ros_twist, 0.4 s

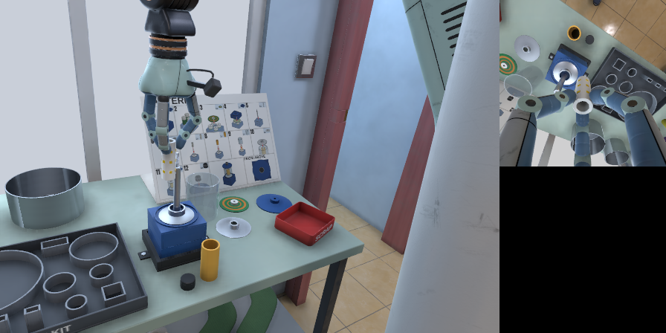R 452 205 279, 0 0 -100, -5 100 0, 19, tips 0 -18 146, 16 9 146, -14 8 147. Camera -107 358 503, 79 -46 -41, -46 -88 10

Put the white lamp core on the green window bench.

twist: {linear: {x: -0.086, y: 0.053, z: -0.207}, angular: {x: -0.01, y: 0.00, z: -0.02}}
gripper: {position: 0.005}
thumb: {thumb_x: 0.000, thumb_y: 0.000, thumb_z: 0.000}
index: {index_x: 0.000, index_y: 0.000, index_z: 0.000}
middle: {middle_x: 0.000, middle_y: 0.000, middle_z: 0.000}
